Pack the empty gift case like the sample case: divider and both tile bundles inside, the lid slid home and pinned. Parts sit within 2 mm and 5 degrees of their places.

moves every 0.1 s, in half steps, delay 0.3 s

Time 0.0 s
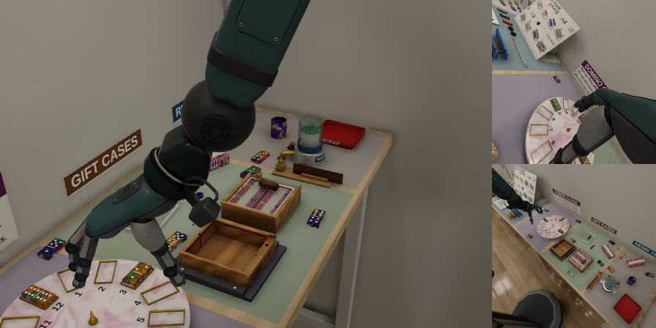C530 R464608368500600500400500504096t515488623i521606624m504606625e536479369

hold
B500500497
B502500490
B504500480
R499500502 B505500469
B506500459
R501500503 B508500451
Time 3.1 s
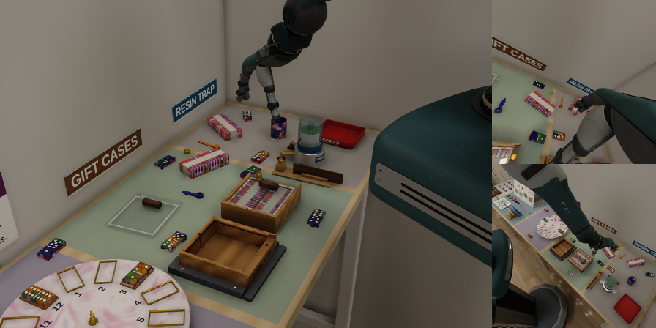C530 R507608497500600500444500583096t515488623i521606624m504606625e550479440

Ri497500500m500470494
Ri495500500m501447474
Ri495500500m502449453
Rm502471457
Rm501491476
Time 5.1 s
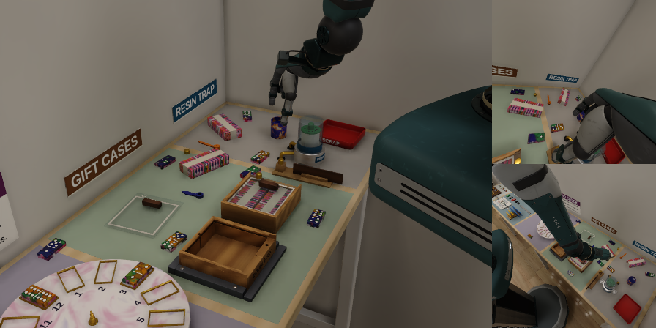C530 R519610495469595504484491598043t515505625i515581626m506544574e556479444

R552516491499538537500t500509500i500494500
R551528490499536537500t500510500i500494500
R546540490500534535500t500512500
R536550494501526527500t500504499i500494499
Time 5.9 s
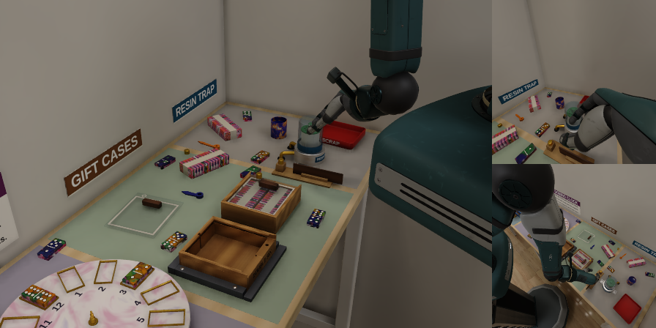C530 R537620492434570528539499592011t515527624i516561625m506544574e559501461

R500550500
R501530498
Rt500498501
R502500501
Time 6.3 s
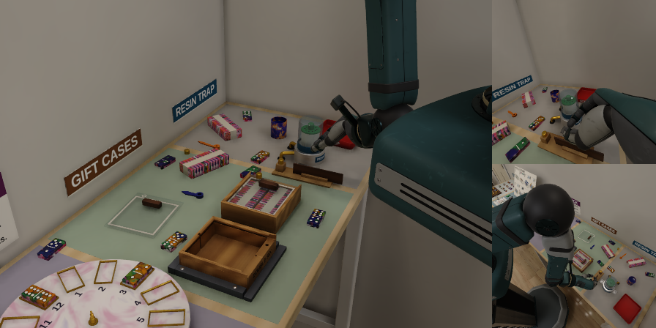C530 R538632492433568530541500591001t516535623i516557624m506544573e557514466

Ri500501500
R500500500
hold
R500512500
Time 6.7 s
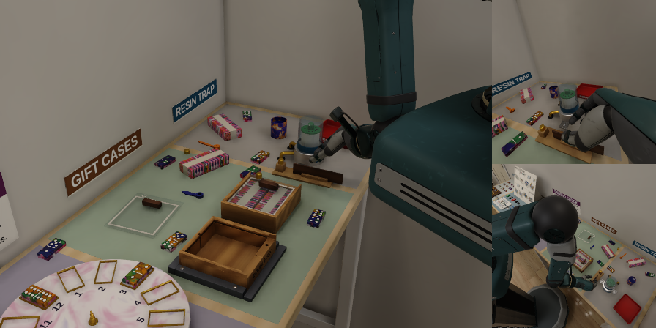C530 R538635491433568530541500591007t515531624i515562625m506544574e557515467

R503534503
R502546505500502500500
R503542503
R502528501
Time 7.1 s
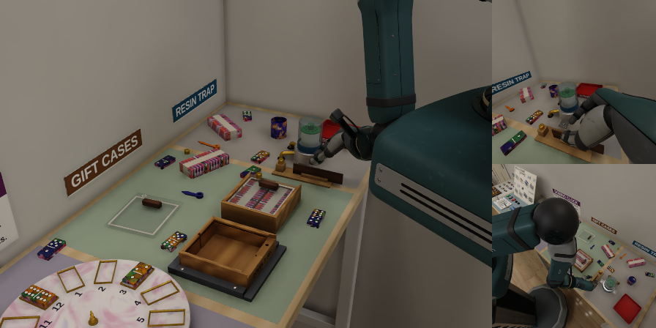C530 R538638492434569530541500591007t515531624i516562625m506544574e557519468

hold
hold
Rt500505500i500497500
hold
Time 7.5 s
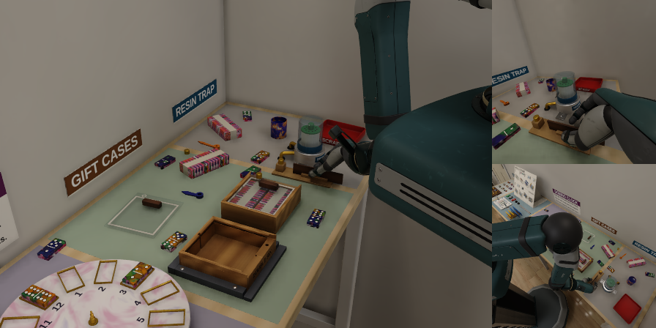C530 R539645492433568530541500591007t515531624i516562625m506544574e557525469

R500502500i500496500
Rt500504500i501496500
Rt500504500
Rt500504500i501496500
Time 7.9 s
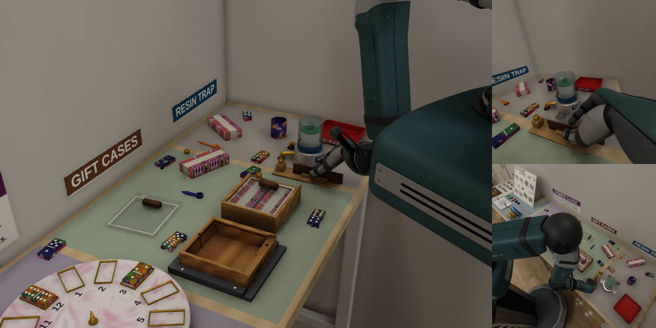C530 R539645492434568530541500591001t515535624i516560625m506544574e557525469

Rt500504500i500496500
Rt500499500i500496500
hold
Rt500505499i500497499m500500499
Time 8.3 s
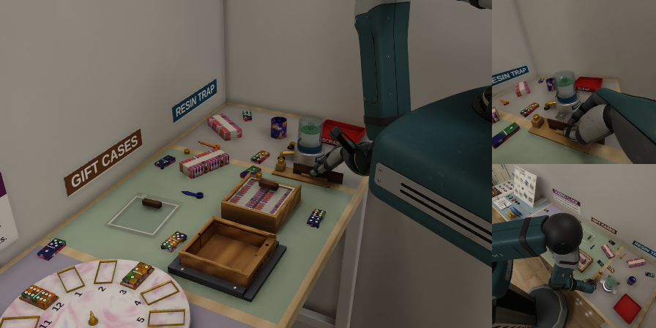C530 R539645492434568530541500591000t515539625i517555625m506544574e557525469

Rt500507498m500500497
Rt500507498
Rm500500497
Ri501496499m500500497
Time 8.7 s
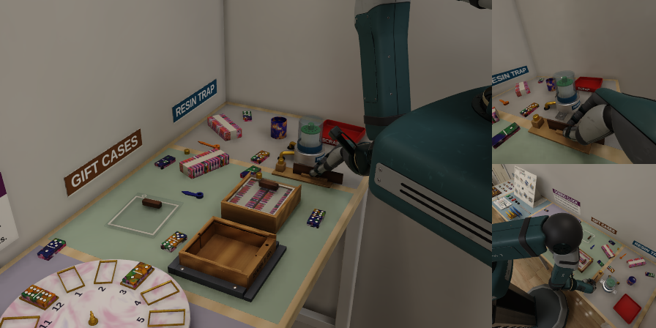C530 R539645492434568530541500591000t515539625i516554625m506544573e557525469

R500496500t500504499
R500480500m500500498
R502460496
R510444478
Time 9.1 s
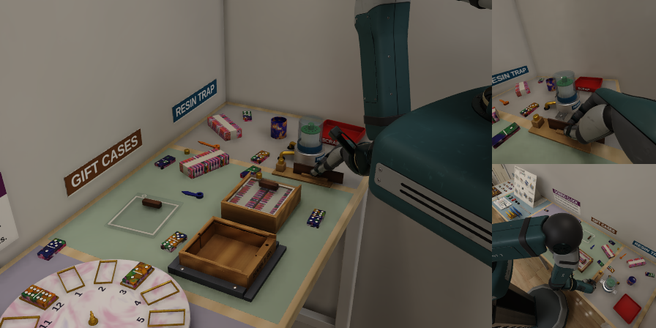C530 R539644492434568530541500591000t515540624i516555626m506544569e557525469

R522442457500502500500
R533468432
R539502419500504500500
R530540439
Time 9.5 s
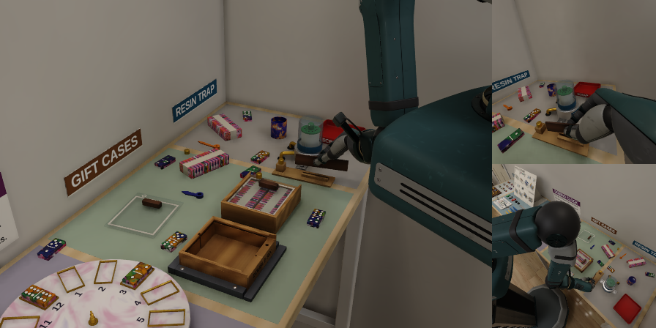C530 R540635489434569530542500591000t515540624i517554626m506544568e557518468

R515564467
R506560487
R501540498499498497500
R497518503492488479500
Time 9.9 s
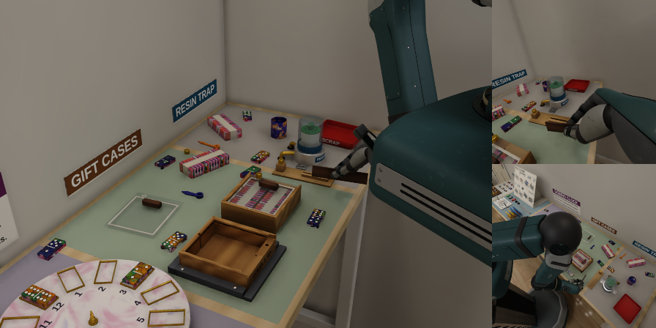C530 R547638475435569532544500590000t515540624i517554626m506544568e559523469

R496500505485474460500
R496492505484466453500
R494494504486462454500
R493496506489458456500
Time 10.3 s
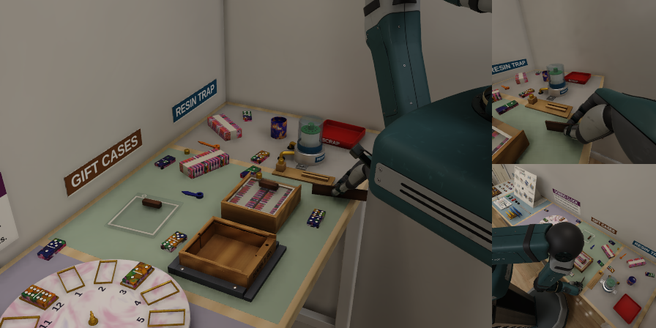C530 R547646475443579522535499594000t515540624i517554626m506544568e559526470

R493496506493456457500
R492496503498454460500
R491496500502450461500
R492498499506450463500
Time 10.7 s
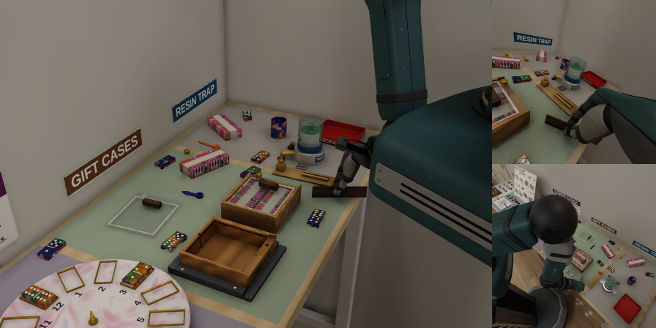C530 R547645475470595502504500600000t515540624i517555626m506544568e558511466

R494500499509450467500
R494500499512450468500
R493500497516450470500
R494500495518450471500
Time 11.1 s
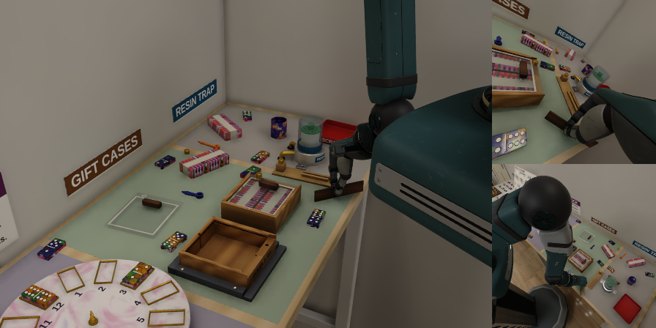C530 R547645475494600499472500596000t515540624i517555626m506544568e557506463

R494500493520452472500
R497500497512470483500
R498498499
R500480500500498500500
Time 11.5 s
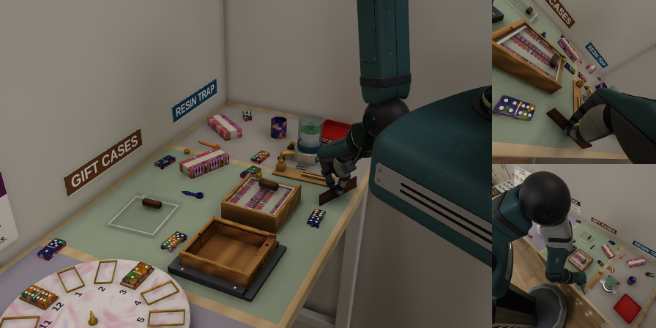C530 R546645475517597515434499576000t515540624i517555626m506544568e553506462

R500464500500500500500
R500472500t501504499
R500490500
hold
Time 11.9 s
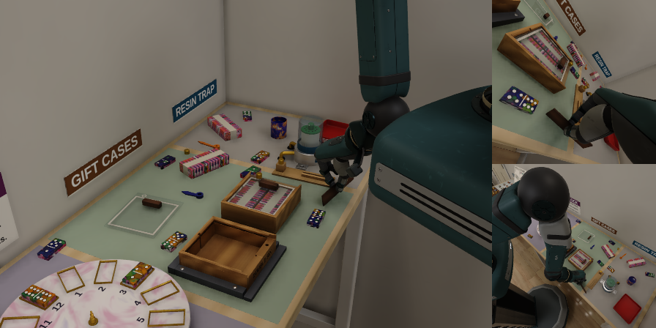C530 R546641475519597518431500573000t515540624i517555626m506544568e553502460

hold
R485470484498488495500
R467444467497472488500
R442458445497450479500
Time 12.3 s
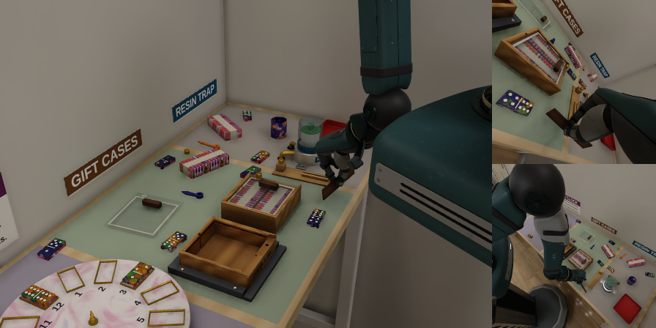C530 R546640475519597518431500573000t515540624i517555626m506544568e553501459

R424484426497434472500
R416498420498426471500
R413502417498424471500
R414502413499424473500
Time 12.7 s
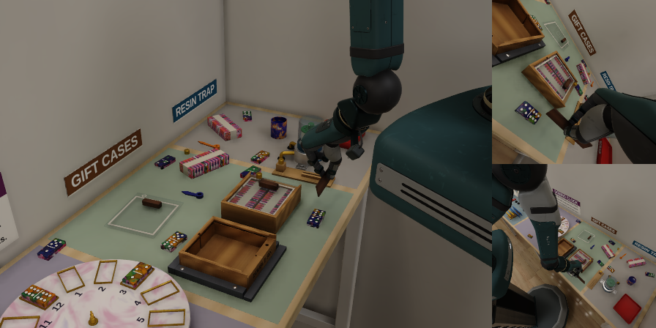C530 R535632464526594524412513545000t515540624i517555626m506544568e545490447

R414502413501424474500
R414502413501424474500
R415502411503424475500
R415502411503422475500
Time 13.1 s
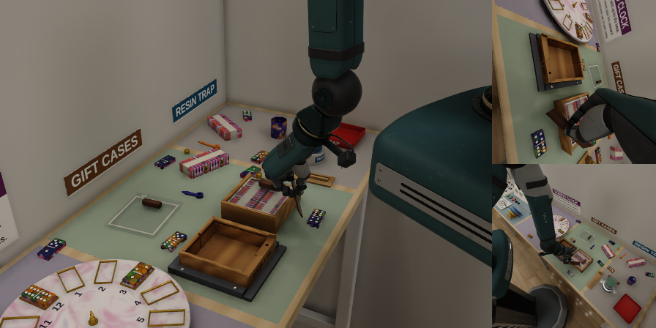C530 R518632447527587540406533492000t515540624i517555626m506544568e531487431

R417504412504424477500
R426512420503434479500
R440522433503448484500
R465516460501470492500
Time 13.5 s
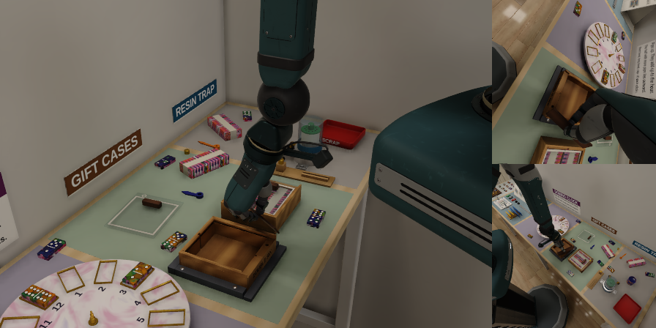C530 R502632432518582554429548449000t515540624i517555626m506544568e524486418

R488506483
hold
hold
R503510499
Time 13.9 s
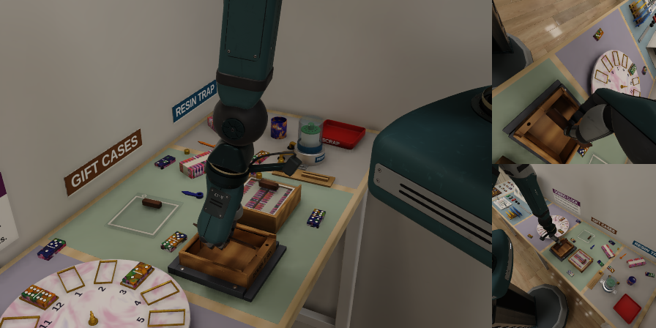C530 R492635421507580559453555431000t515540624i517555626m506544568e517490407

R504518500
R504516502501500503500
R502510501
R500506500500500500500
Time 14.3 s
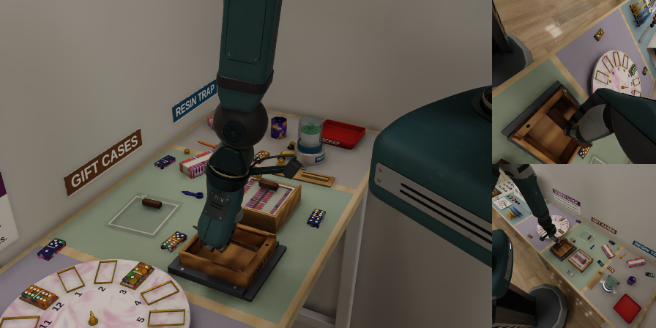C530 R492636421507580559453555431000t515540624i517555626m506544568e517490407

R500502500
hold
hold
Rt501502499i500498499
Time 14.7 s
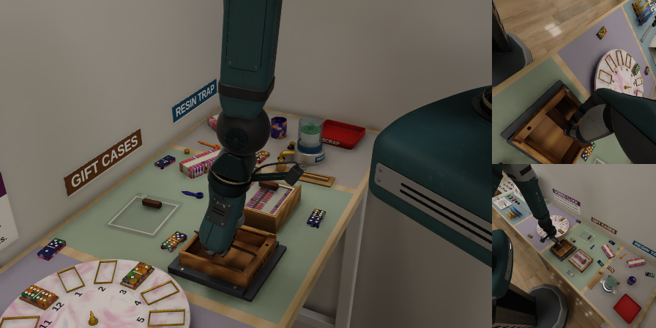C530 R492638421507580559452555431000t515540624i517555626m506544568e515493408

Rt500499500i500499500
Rt500498500i500502500
Rt500496500i500504500
Rt500494500i499506500m500500502
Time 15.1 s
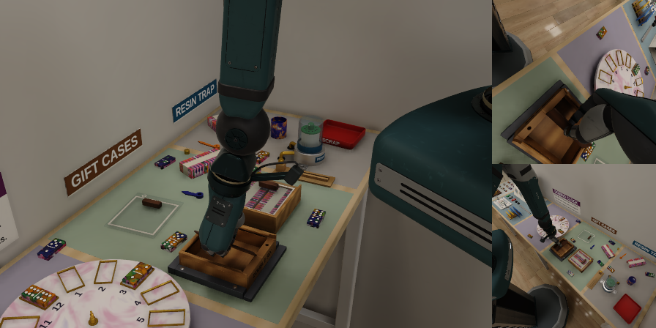C530 R492638421507580559452555431000t515540624i516555626m506544568e515493408

Ri499505500m500499503
Rt500497500i499502500m500499503
Rm500500502
Rm500500502
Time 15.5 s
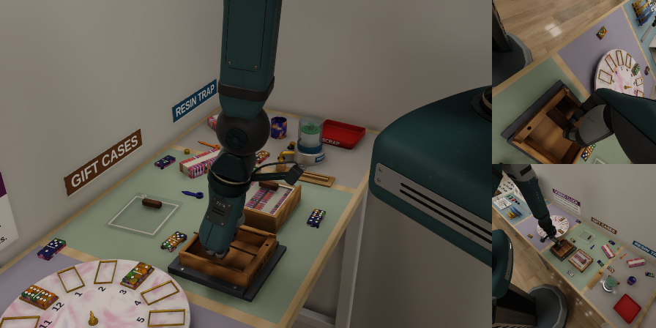C530 R492638421507580559452555431003t515534624i516560626m506544570e515493408

Rm500500502
Rm500500502
R502498501
hold
R501498503500502500500
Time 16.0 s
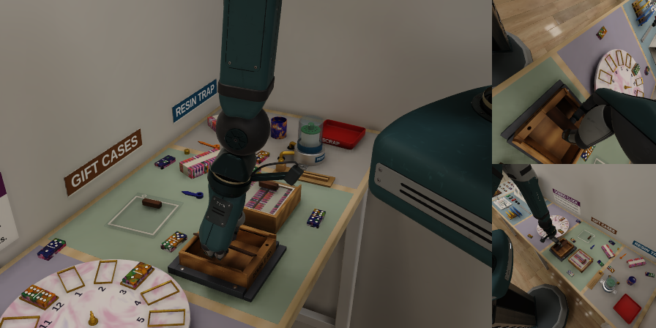C530 R492638421507580559452555431003t515533624i515560626m506543573e515493408

R503498503
R503498503
R501498503
R501498503
